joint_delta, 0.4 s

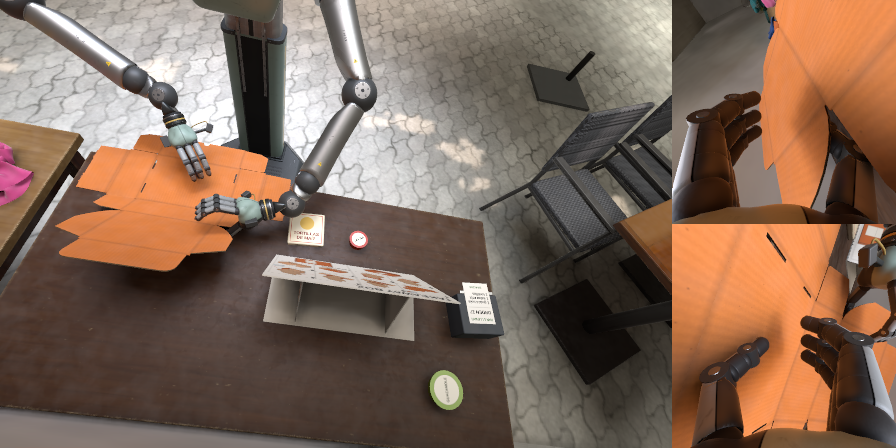R joints 60 45 -112 116 10 -39 70, 494 -32 37, 60 50 -63, 48 40 78, 36, tips 0 -27 144, 23 27 147, 0 27 146, -23 27 147. L joints 50 34 -86 60 10 41 36, 683 59 96, 41 -91 -7, 36 23 -90, 53, tips 0 36 145, 23 -35 147, 0 -34 147, -23 -34 147. Torso joints 756. Base. Camera 1052 326 883, -48 9 -87, -12 98 16

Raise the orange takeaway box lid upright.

R489494494484517510489531t500469502i500500500m500500500r500500500 L451517491527658610292496t500496499i500500500m500501500r500500500 B500500500
